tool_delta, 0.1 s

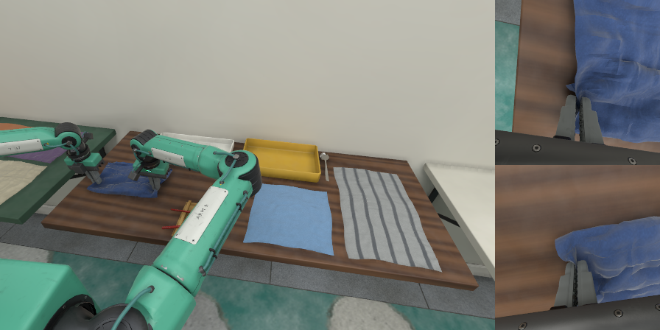R -321 676 711, -5 99 9, -99 -6 10, 3. L -553 675 735, 8 99 7, 99 -7 -12, 6. Base. Camera 698, 2 62 78, 100 -4 0

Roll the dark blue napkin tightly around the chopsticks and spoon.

R502500492498493500502 L498500491498507500501
